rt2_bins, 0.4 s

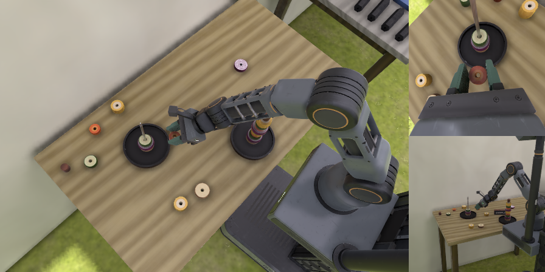R 567 194 106, 49 55 -68, 74 -67 -1, 36. Base. Camera 332 453 1000, 17 -33 -93, -78 -62 8

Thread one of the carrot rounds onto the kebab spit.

0 154 143 197 128 127 143 196 128 128 128
